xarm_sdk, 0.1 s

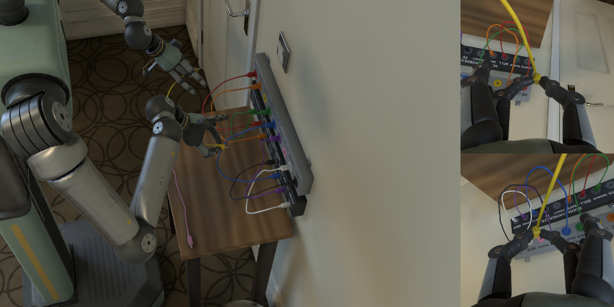R 482 -64 263, 65 -5 -76, 26 95 16, 7, tips 0 -15 144, 23 76 146, 0 10 146, -23 84 143. L 467 243 254, 64 2 -77, -10 99 -5, 6, tips 0 12 144, 23 -78 145, 0 -12 145, -23 -87 141. Base. Camera 241 -971 1551, 17 55 -82, 97 -24 4
right.set_servo_cartesian([482.2, -64.2, 262.8, 167.9, 38.8, 156.8])
right.set_gripper_position(48)
right.move_thumb(0.0, -14.6, 144.3)
right.move_index(23.0, 75.8, 145.9)
right.move_middle(0.0, 10.3, 145.6)
right.move_ring(-23.0, 84.0, 143.2)
left.set_servo_cartesian([467.2, 243.4, 254.3, -175.9, 39.3, -171.5])
left.set_gripper_position(40)
left.move_thumb(0.0, 12.0, 143.6)
left.move_index(23.0, -78.2, 144.8)
left.move_middle(0.0, -11.6, 145.2)
left.move_ring(-23.0, -87.4, 141.1)
base.move(0.0, 0.0, 0.0)

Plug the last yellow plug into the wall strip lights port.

right.set_servo_cartesian([506.9, -40.6, 267.6, 166.9, 39.4, 160.7])
right.set_gripper_position(0)
right.move_thumb(0.0, 0.2, 137.9)
right.move_index(23.0, 76.8, 145.6)
right.move_middle(0.0, -11.0, 135.2)
right.move_ring(-23.0, 87.8, 140.6)
left.set_servo_cartesian([490.5, 254.6, 256.5, -173.1, 38.0, -177.6])
left.set_gripper_position(0)
left.move_thumb(0.0, -17.4, 125.0)
left.move_index(23.0, -77.8, 145.0)
left.move_middle(0.0, 32.5, 112.5)
left.move_ring(-23.0, -88.2, 140.5)
base.move(0.1, 0.0, 0.0)
